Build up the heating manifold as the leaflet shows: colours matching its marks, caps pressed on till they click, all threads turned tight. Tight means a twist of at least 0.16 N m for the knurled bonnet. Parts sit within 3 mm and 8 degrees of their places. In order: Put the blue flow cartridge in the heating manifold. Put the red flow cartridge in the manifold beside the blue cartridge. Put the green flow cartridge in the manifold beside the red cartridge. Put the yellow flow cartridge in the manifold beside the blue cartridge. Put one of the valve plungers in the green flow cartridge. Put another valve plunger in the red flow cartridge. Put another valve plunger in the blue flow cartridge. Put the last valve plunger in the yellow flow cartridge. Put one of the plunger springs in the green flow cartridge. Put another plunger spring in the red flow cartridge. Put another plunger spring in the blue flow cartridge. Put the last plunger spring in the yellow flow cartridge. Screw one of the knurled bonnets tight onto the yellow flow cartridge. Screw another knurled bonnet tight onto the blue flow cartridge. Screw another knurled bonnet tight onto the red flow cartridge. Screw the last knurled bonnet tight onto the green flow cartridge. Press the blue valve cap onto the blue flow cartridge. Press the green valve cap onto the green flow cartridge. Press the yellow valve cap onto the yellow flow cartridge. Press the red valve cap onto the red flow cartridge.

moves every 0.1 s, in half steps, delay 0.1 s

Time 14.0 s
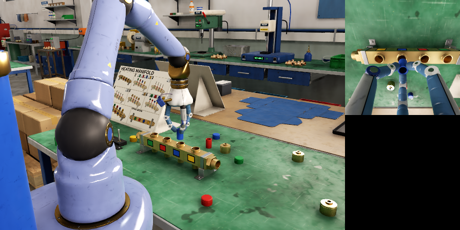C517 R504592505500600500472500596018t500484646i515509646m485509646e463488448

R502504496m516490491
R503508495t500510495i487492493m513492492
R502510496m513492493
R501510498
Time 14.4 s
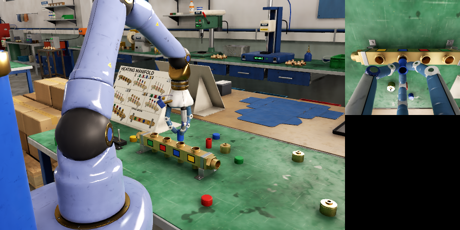C517 R505593505500600500473500596018t500484646i515509646m485509646e464488448

R500510500
R500510500
R500510500
R500510500
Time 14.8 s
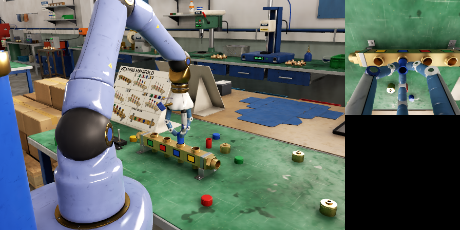C517 R505595505500600500472500596018t500484646i515509646m485509646e464489449

R500510500
R500510500
R500510500
R500512500
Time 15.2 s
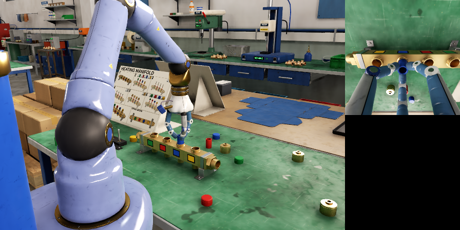C517 R505598505500600500472500596018t500484646i515509646m485509646e464490450

R501512498
R501510498e493504508
R500510500e493504508
R500510500
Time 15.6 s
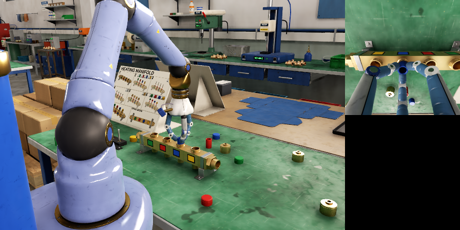C517 R505600505500600500472500596018t500484646i515509646m485509646e464491452

R500510500
R500510500
hold
R500500500t500512494i485491492m515492492
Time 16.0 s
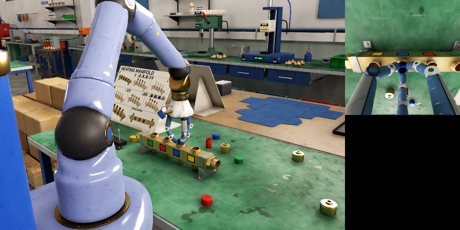C517 R505602505500600500472500596018t500484646i515509646m485509646e464492453

Rm515491492
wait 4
R500498500t500508496i490494495m510494495
Rt500502499i498499499m503499499
R501496498t500499500i501500500m499500500
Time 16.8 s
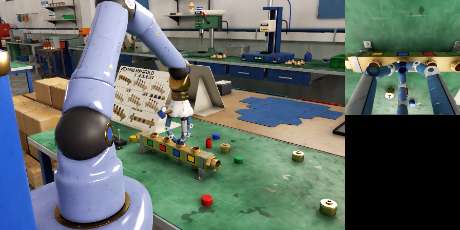C517 R504602505500600500472500596018t500484646i515509646m485509646e464491452

Rt500499500i501501500m499501500
R500496500t500498500i501501500m499501500
R500496500500498500500t500498500i502501500m498501500
R500492500500488500500t500493500i506503500m494503500
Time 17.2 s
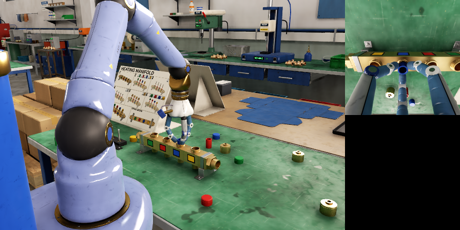C517 R505601505500600500472500596023t500482646i517510646m483510647e464491452

R500490500500476500500t500493500
R500488500500472500500t500494500
R500488500500472500500
R500486500500472500500m499501500
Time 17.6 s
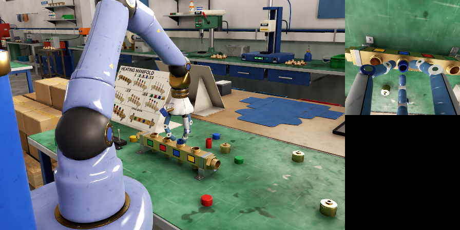C517 R505599505500600500459500591035t500474646i522513646m478513647e465490451

R500486500500472500500
R500488500500482500500
R500488500
R500490500
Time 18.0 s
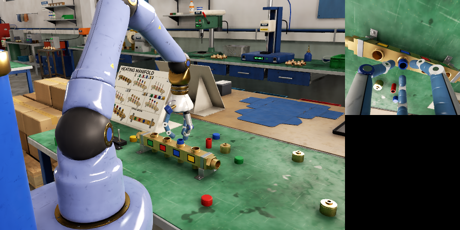C517 R505596505500600500443500582037t500473646i523513646m477513647e466489449

R500492500
hold
hold
hold
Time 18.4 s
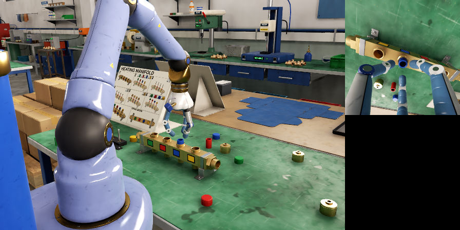C517 R505595505500600500443500582037t500473646i523513646m477513647e466488448

R500496500
R500482500e497482501
R500464500e497464501
R500454500e498456499
R500452500e499456497
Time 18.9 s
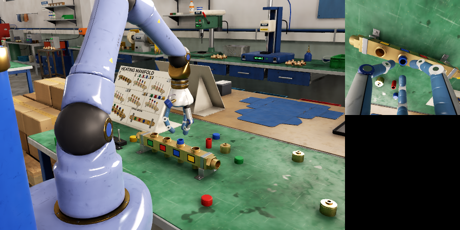C517 R505590505500600500443500582037t500473646i523513646m477513647e466484448

R500452500e499456497
R500464500e501460503
R500480500e502472505
hold
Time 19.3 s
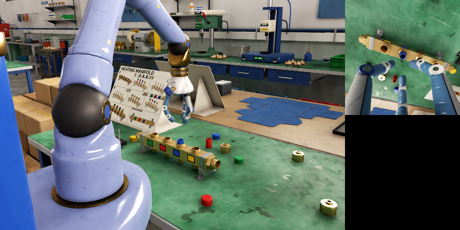C517 R505581505500600500443500582037t500473646i523513646m477513647e465475448

hold
hold
hold
hold
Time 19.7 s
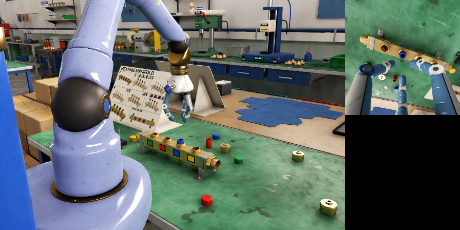C517 R505580505500600500443500582037t500473646i523513646m477513647e466474448

B502505494
B506515480
B510528463
B515538449
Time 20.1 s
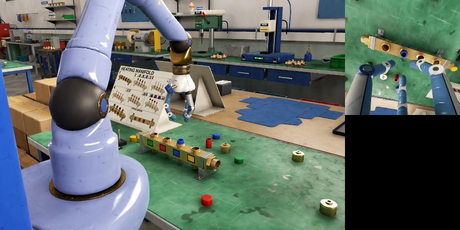C517 R506580505500600500446500584037t500473646i523513646m477513647e465474450

B518545440
B519548436
B519546438
B517540446
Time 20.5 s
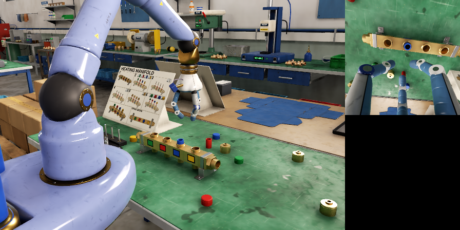C517 R513580509500600500462500593037t500473646i523513646m477513647e463474461

B512531459
B506519475
hold
hold
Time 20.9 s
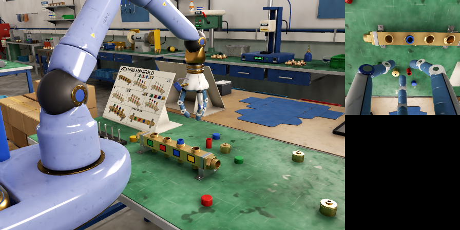C517 R518580510500600500472500596037t500473646i523513646m477513647e463474469

hold
hold
hold
hold
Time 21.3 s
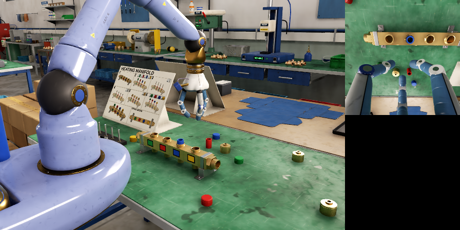C517 R518580510500600500472500596037t500473646i523513646m477513647e463474469

R507510513
R512522527
R521532541
R526540548
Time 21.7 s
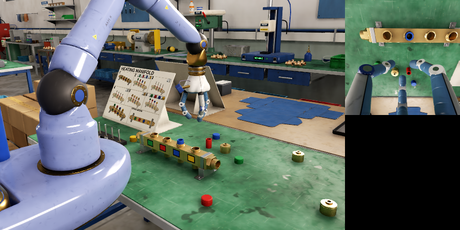C517 R520583514500600500472500596037t500473646i523513646m477513647e465476472

R530548557
R534554564
R534556567
R533554566
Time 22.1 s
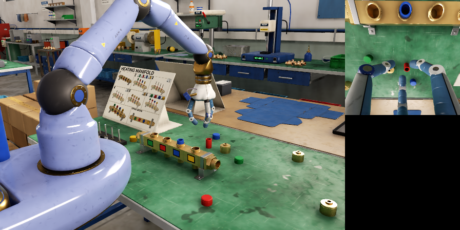C517 R527594527499600499472501596037t500473646i523513646m477513647e472489481

R528550556
R522546544
R514536528
R508526515
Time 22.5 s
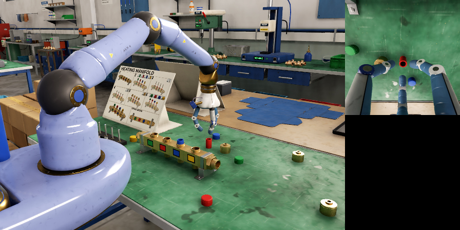C517 R532605538499600499472501596037t500473646i523513646m477513647e478506488

R503516506
R503508504
hold
R500502500
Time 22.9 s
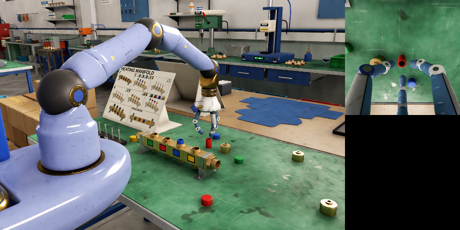C517 R533608539500600500472500596037t500473646i523513646m477513647e480510489

hold
hold
hold
R501512498t500505500i496498500m504497500
R503526499
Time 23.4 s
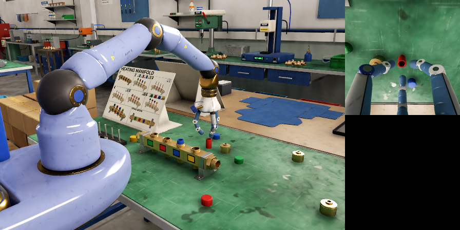C517 R533608539500600500472500596037t500473646i523513646m477513647e480510489

R503532499t500505500i496498500m504498500
R500530500t500505500i496498500m505498500
R500520500t500505500i496498500m504498500
R500510500t500505500i496498500m504497500
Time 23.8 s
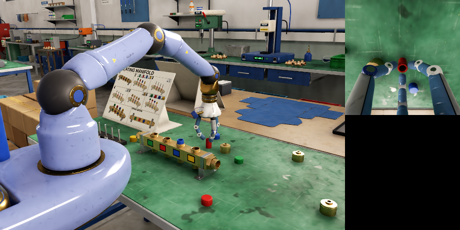C517 R534614539500600500472500596026t500479647i518511646m482511647e481514490

Rt500505500i496498500m505497500
Rt500502499i497498499m504498499
Rt500507496i491494495m510495494
Rt500512493i485491491m515491490
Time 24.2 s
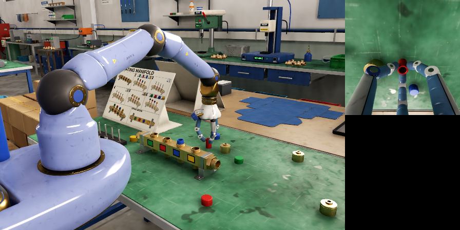C517 R534615539500600500472500596020t500483647i516510647m484509648e481515490

Rt500513494i485491491m516491491
R500498500
R499490497m515491492
R497478494
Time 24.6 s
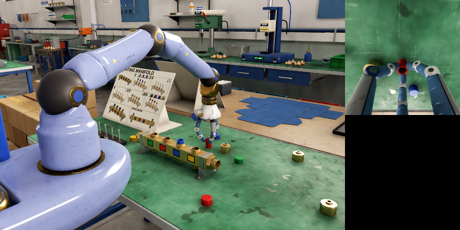C517 R534616539500600500472500596018t500484646i515509646m485509646e481515490

R491466484
R486458472e478446490
R476450455
R469448444
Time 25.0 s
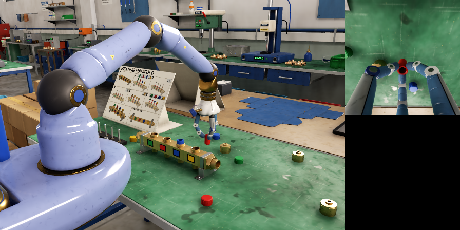C517 R532609536500600500472500596018t500484646i515509646m485508646e478507489

R465444435
R462446432
R462450436
R467456443
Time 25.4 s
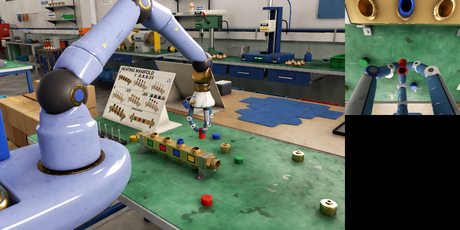C517 R524598522501600501472499596018t500484646i515509646m485508646e472488481

R476464455
R481474467
R491486484
hold
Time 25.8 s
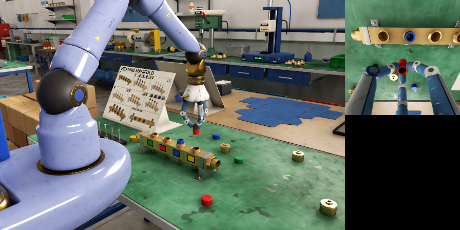C517 R519590512500600501472499596018t500484646i515509646m485508646e467478473

hold
hold
B500501500
B497505500
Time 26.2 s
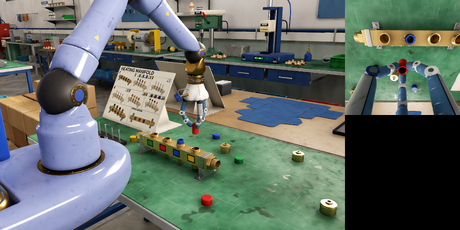C517 R518589512500600500472500596018t500484646i515509646m485508646e466478473

B492513500
B487520500
B483526500
B481530500
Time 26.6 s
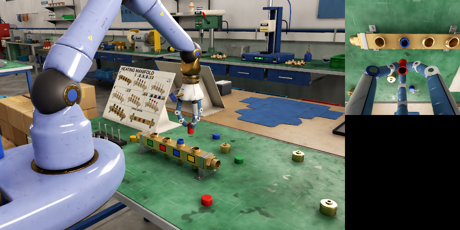C517 R512589513500600500472500596018t500484646i515509646m485508646e460478474

B481532500
B482530500
B484525501
B488518501
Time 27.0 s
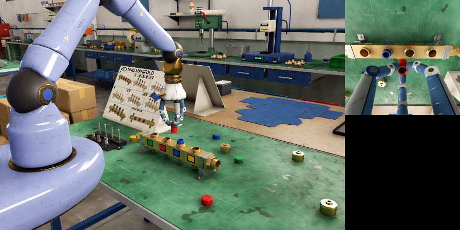C517 R497589517500600500472500596018t500484646i515509646m485508646e445478478

B494509500
hold
hold
hold
